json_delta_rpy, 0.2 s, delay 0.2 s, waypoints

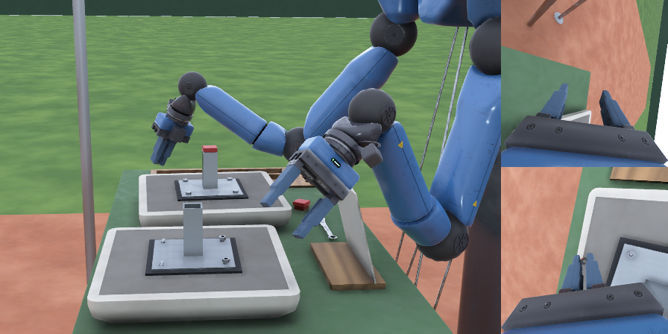R 623 -474 149, 38 -20 -90, -90 -28 -32, 12. L 552 388 261, 72 26 -64, 69 -17 71, 60. Base. Camera 872 1318 587, -26 -93 -25, -96 27 1

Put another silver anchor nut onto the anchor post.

{"right": {"position": {"x": 57.8, "y": 163.1, "z": 2.8}, "rotation": {"roll": -6.5, "pitch": 14.7, "yaw": 35.8}, "grip": 0.00}, "left": {"position": {"x": -0.3, "y": -0.1, "z": 0.6}, "rotation": {"roll": -0.5, "pitch": 0.1, "yaw": -0.1}}, "base": {"forward": -0.1, "left": 0.5, "turn_left": 0.0}}
